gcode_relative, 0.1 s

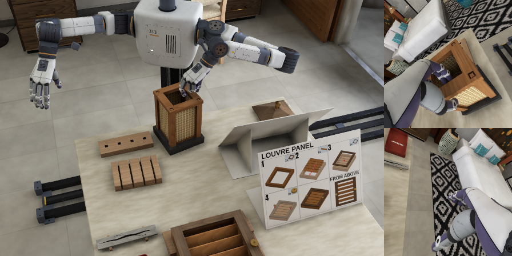R 668 -272 1132, 0 0 -100, 100 0 0, 96, tips 15 -12 123, 21 106 124, 4 106 125, -13 107 122, -28 104 102. L 370 180 1001, 4 -3 -100, -67 74 -4, 41, tips 15 -18 124, 24 -75 125, 7 -75 126, -10 -41 63, -21 -40 57. Base. Camera 1735 462 2125, -71 -14 -69, -21 98 2

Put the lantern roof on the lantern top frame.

T2 G91 G1 X0.0 Y0.1 Z11.1 A0.0 B0.0 C0.0 S41.7
